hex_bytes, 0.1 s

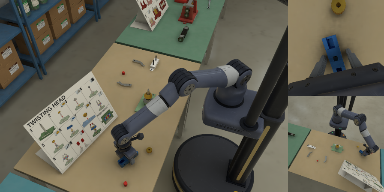R -74 1136 658, 9 99 7, 69 -1 -73, 56. Base. Camera 1152, 0 73 69, 100 0 0

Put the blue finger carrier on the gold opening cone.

7FD7FA801800800800DB8800800800
